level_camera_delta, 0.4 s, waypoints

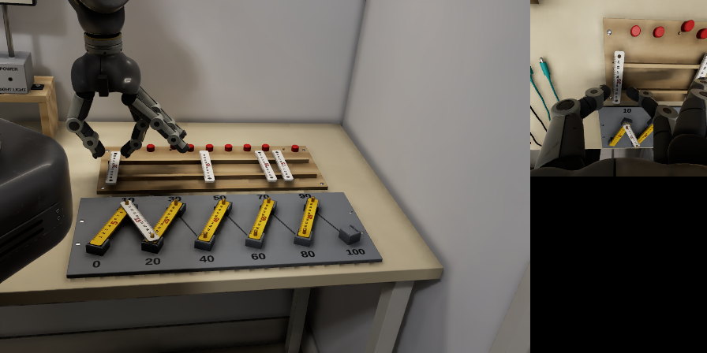R -232 460 853, 3 100 0, 99 -3 17, 26, tips 0 -26 176, 30 121 160, 0 23 178, -30 124 157. Camera 520, 5 50 86, 100 -10 0

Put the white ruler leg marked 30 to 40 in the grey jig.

R498510505501502500501t500500500i500503497m500500500r500500500
